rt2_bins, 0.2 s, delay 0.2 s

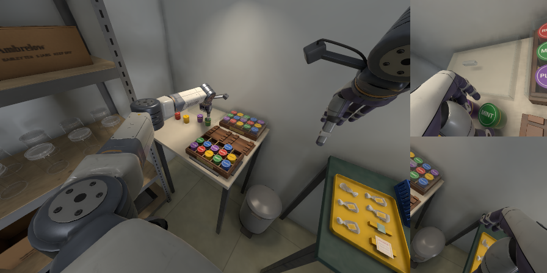R 519 -1 335, 0 0 -100, 100 0 0, 96, tips 15 -12 123, 21 106 124, 4 106 125, -13 107 122, -28 104 102. L 712 527 73, -1 0 -100, -75 -66 0, 33, tips 15 -14 125, 15 -80 126, 6 -43 74, -10 -40 66, -21 -39 59. Base. Camera 115 54 544, 58 49 -65, 64 -77 0

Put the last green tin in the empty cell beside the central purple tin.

0 128 128 128 128 128 128 0 128 128 128 128 128 128 128 128 128 128 128 128 128 128 128 128 128 120 128 128 128 168 128 128 128 128 128 128 128 128 128 128 128 128 128 128 128 128 128 128
